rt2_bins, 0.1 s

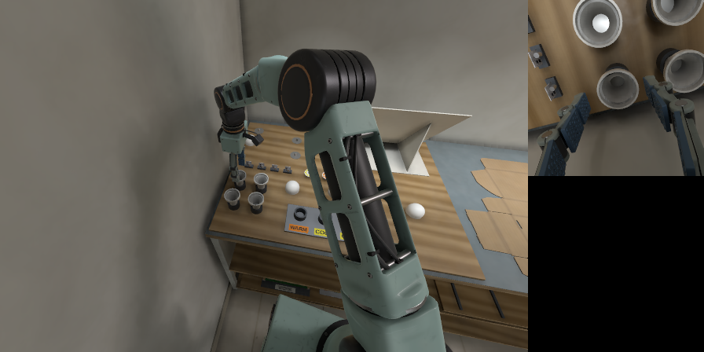R 452 421 114, -1 1 -100, -99 -15 1, 70. Base. Camera -8 160 693, 61 22 -77, 34 -94 0

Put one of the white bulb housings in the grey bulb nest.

0 128 128 122 128 128 128 125 128 128 128
